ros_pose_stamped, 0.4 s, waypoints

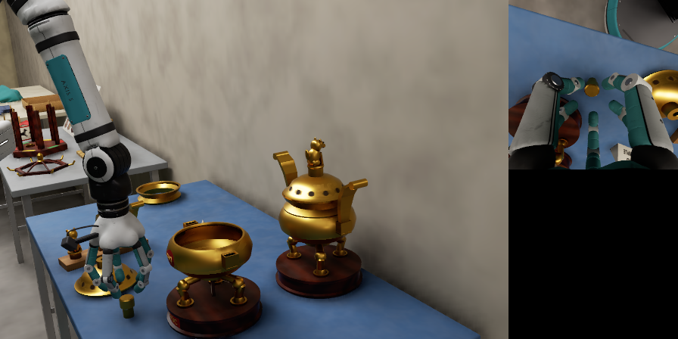R 457 -145 74, 0 0 -100, 26 97 0, 55, tips 0 -36 147, 33 -11 146, 21 29 146, -21 29 147, -34 -11 147. Base. Camera 674 -1169 587, 5 96 -28, 100 -7 -6
pose: {position: {x: 0.4567, y: -0.1446, z: 0.0741}, orientation: {x: 0.132, y: 0.991, z: 0.000, w: 0.000}}
gripper: {position: 0.0552}
thumb: {thumb_x: 0.0000, thumb_y: -0.0357, thumb_z: 0.1468}
index: {index_x: 0.0333, index_y: -0.0107, index_z: 0.1464}
middle: {middle_x: 0.0208, middle_y: 0.0288, middle_z: 0.1463}
ring: {ring_x: -0.0208, ring_y: 0.0288, ring_z: 0.1466}
little: {little_x: -0.0336, little_y: -0.0107, little_z: 0.1466}
base: {forward: 0.0000, left: 0.0000, turn_left: 0.000}

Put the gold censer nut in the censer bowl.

pose: {position: {x: 0.4576, y: -0.1459, z: 0.0654}, orientation: {x: 0.132, y: 0.991, z: 0.000, w: 0.000}}
gripper: {position: 0.0456}
thumb: {thumb_x: 0.0000, thumb_y: -0.0307, thumb_z: 0.1467}
index: {index_x: 0.0295, index_y: -0.0097, index_z: 0.1465}
middle: {middle_x: 0.0190, middle_y: 0.0250, middle_z: 0.1463}
ring: {ring_x: -0.0179, ring_y: 0.0249, ring_z: 0.1467}
little: {little_x: -0.0287, little_y: -0.0097, little_z: 0.1466}
base: {forward: -0.0001, left: -0.0001, turn_left: 0.000}
